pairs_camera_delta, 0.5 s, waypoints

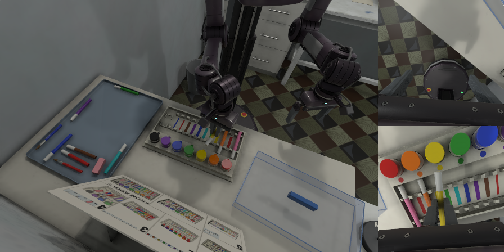R 94 21 723, -2 58 82, -82 -48 32, 11. L 420 -30 733, -2 57 82, -99 10 -10, 110. Base. Camera 670, 2 -58 -82

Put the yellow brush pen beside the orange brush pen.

R: position x=+15 y=-4 z=+4 rotation rx=+0.5 ry=-6.8 rz=-9.4 grip=-11 | L: position x=+0 y=+0 z=+0
